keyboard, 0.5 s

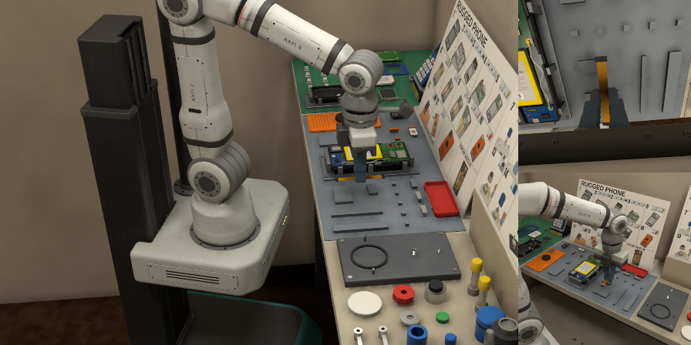R 150 873 1317, 0 100 -1, 4 -1 -100, 10. Camera 930, -3 55 84, 100 6 0

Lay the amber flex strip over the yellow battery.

> d16 r1 w91 x3
